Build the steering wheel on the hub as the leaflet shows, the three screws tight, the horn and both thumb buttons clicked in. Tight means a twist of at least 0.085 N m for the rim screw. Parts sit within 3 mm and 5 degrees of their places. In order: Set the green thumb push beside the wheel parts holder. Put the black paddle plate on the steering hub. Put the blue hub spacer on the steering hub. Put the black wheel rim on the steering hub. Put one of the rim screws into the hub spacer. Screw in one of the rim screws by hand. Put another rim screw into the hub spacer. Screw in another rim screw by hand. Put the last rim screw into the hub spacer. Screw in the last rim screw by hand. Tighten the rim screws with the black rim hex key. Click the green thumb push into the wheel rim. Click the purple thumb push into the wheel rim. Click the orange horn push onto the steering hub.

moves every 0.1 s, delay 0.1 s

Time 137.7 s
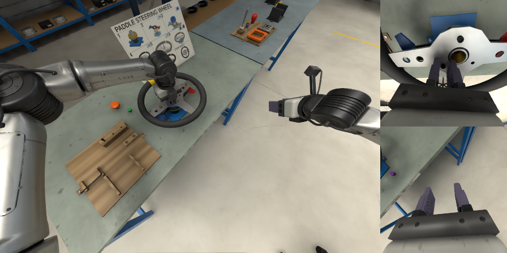C563 R581600323487576563598500521044e646566237 L477618340500600500575500566019e413553292 E500563

L500500499500440500481
L500500499500439500500
L500500500500443500500e506490500
L500499501500464500500
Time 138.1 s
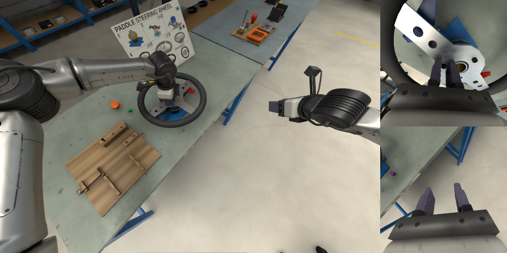C563 R581600323487576563598500521044e646566237 L477618339500600500498500600010e414551292 E500563

L500500500500486500500
hold
hold
hold
hold
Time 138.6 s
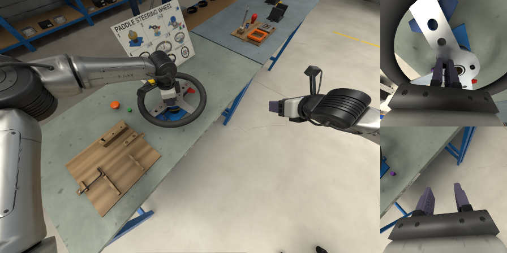C563 R581600323487576563598500521044e646566237 L477618339500600500477500597009e415549292 E500563

L500500500500524500500
L500500500500549500500
L500500500500560500500
L500500500500560500500
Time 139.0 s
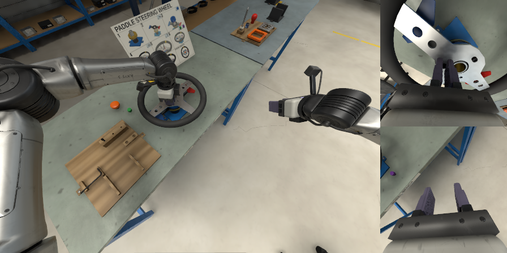C563 R581600323487576563598500521044e646566237 L477618339500600500521500598009e414550292 E500563

L500499500500560500500
L500499501500560500500
L500499501500561500500
L500499501500561500500e500504501
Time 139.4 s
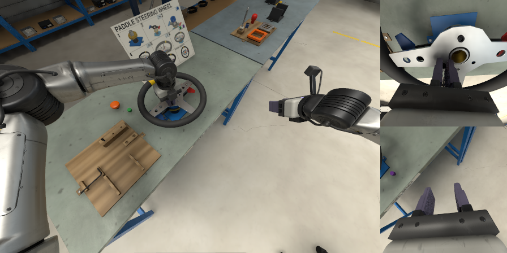C563 R581600323487576563598500521044e646566238 L477618339500600500588500547009e413554293 E500563

L501499501500560500500
L501499501500560500500
L501499501500560499500
L501499501500561499500
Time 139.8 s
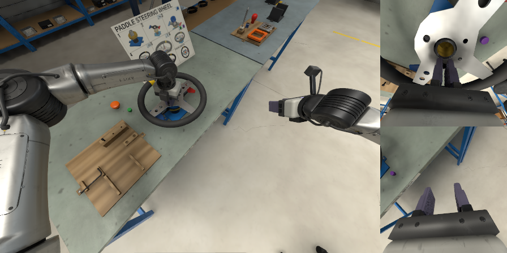C563 R581600323487576563598500521044e646566238 L477618339499600500593500462009e412556293 E500563

L501499501500561499500e499503500
L501499501500561500500
L501499500500560500500
L501499500500560499500
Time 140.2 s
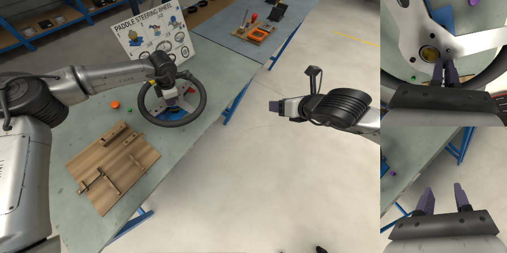C563 R581600323486576563598500521044e646566238 L477617339499600500530500405009e412558293 E500563

L501499500500561499500
L501499500500561500500
L501499500500561500500e500500500
L501499500500560500500
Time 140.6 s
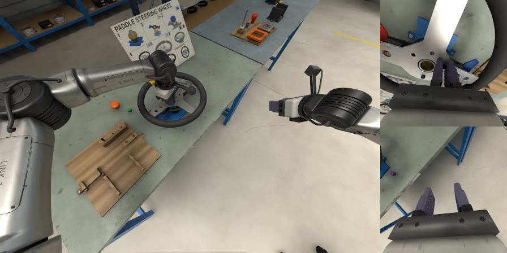C563 R581600323487576563598500521044e646566237 L477617339500600500447500416009e411561293 E500563

L501499500500560500500
L501499500500561500500
L501499500500561500500
L501499500500560500500
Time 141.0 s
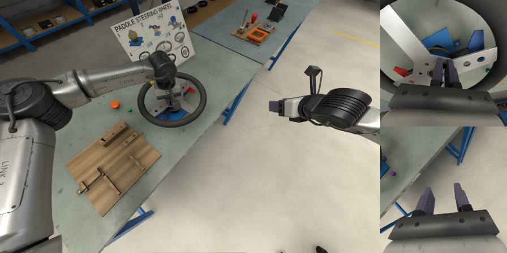C563 R581600323487576563598500521044e646566238 L477618339500600500401500487009e411562293 E500563

L501499500499560500500
L501499500500557500510
L501499500500537500509e502498501
hold
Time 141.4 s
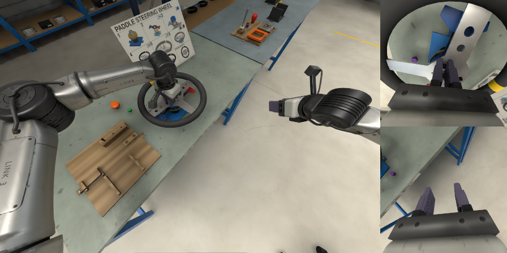C563 R581600323487576563598500521044e646566237 L477618339500600500423500563010e410564293 E500563

hold
L499501500500500500500
hold
hold
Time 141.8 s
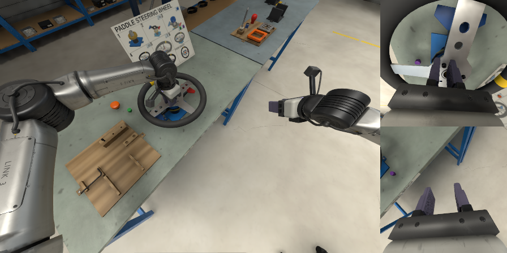C563 R581600323487576563598500521044e646566237 L477618339500600500426500568018e411563293 E500563

hold
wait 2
L500500500500477500500
L500500500500454500500
L500499500500443500500
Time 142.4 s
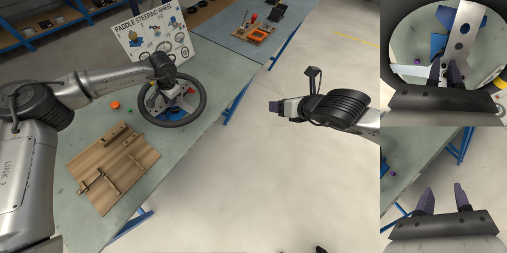C563 R581600323487576563598500521044e646566237 L477618339500600500419500558018e410563293 E500563

L500500500500443500500
L500500500500443500500
L500500500500443500500e500494499
L500500500500443500500
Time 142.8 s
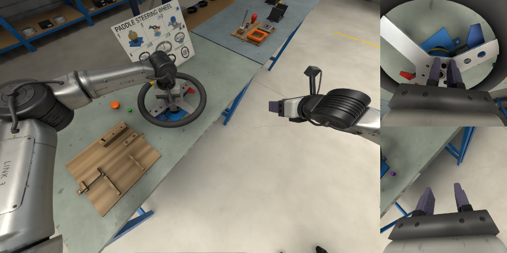C563 R581600323487576563598500521044e646566237 L477618339500600500402500481018e410563293 E500563

L500500500500442500500
L500500500500443500500
L500499500500443500500
L500500500500443500500e500494499
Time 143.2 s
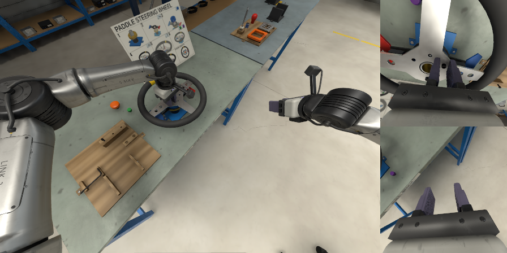C563 R581600323487576563598500521044e646566237 L477617339500600500448500415018e411561293 E500563

L500500500500442500500
L500500500500442500500
L500500500500443500500
L500500500501443500500
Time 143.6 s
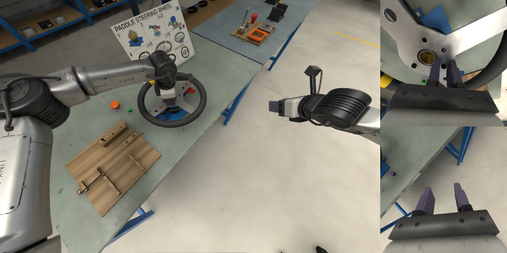C563 R581600323487576563598500521044e646566237 L477617339500600500528500404018e411559293 E500563

L500500500501443500500e502493500
L500500500500443500500
L500500500500443500500
L500500500500443500500
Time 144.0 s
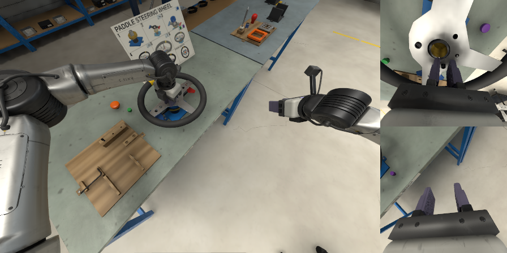C563 R581600323487576563598500521044e646566237 L477617339500600500589500455018e412557293 E500563

L500499500500443500500
L500499500500443500500e502491499
L500500500500442500482
L500500500500442500500
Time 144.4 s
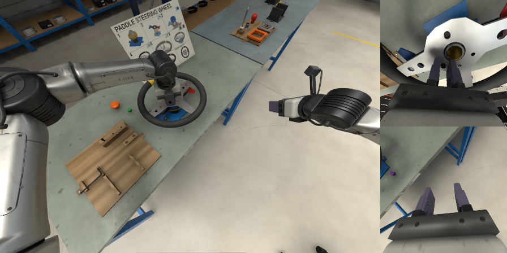C563 R581600323487576563598500521044e646566237 L477617339500600500594500535018e412554293 E500563

L500500500500447500500
L500500500500466500500
L500500500500487500500
hold
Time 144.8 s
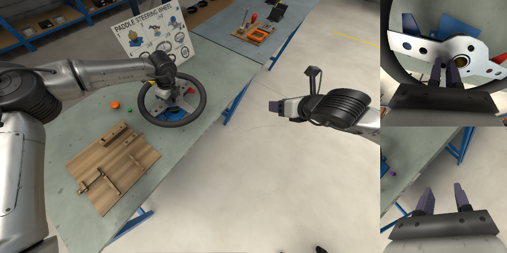C563 R581600323487576563598500521044e646566237 L477617339500600500549500587011e413552292 E500563

hold
hold
hold
L501500500500523500500
L501500500500546500500
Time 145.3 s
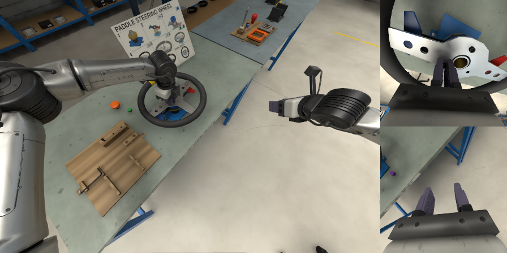C563 R581600323487576563598500521044e646566238 L477617339500600500549500587008e413552292 E500563

L501500500500556500500
L501500500500557500500e498505500
L501500500500557500500
L501500500500557500500
